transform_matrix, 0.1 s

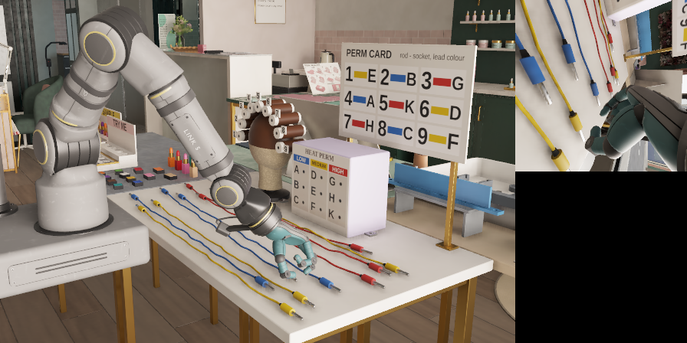R 375 -321 46, 1 -47 -88, 100 7 -3, 11, tips 14 23 90, 14 56 92, 5 37 63. Base. Camera -204 -1055 486, 53 81 -25, 83 -55 0
matrix: -0.078 0.997 0.005 0.375 0.879 0.071 -0.471 -0.321 -0.470 -0.032 -0.882 0.046; gripper: 0.011; thumb: 0.014 0.023 0.090; index: 0.014 0.056 0.092; middle: 0.005 0.037 0.063
base: 0.000 0.000 0.000

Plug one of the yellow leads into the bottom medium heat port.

matrix: 0.004 1.000 0.019 0.373 0.883 0.005 -0.469 -0.320 -0.469 0.018 -0.883 0.018
